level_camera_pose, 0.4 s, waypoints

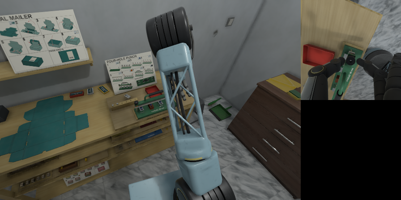R 181 679 781, 0 100 1, 64 1 -77, 33, tips 0 -29 176, 30 122 159, 0 27 178, -30 125 157. Camera 1636, 0 71 70, 100 0 0
R545670445500600501564501423033t500500500i500500500m500500500r500500500

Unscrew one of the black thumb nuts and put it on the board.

R545670445501600500495500400034i500503497r500501500
